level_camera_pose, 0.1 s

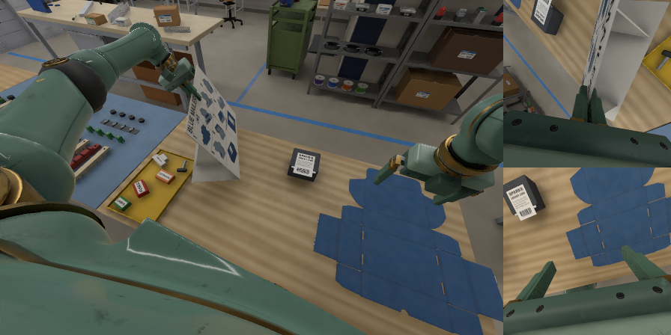R 347 365 219, 8 98 16, 90 0 -43, 110. L -199 398 625, 48 87 4, -87 48 -8, 3. Base. Head 26 53. Camera 1559, 0 79 61, 100 0 0
R587591305508598516590500457110 L450599406548587504413548492003 B500500500 E500500

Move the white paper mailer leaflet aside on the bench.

L447599411547587515418549473000
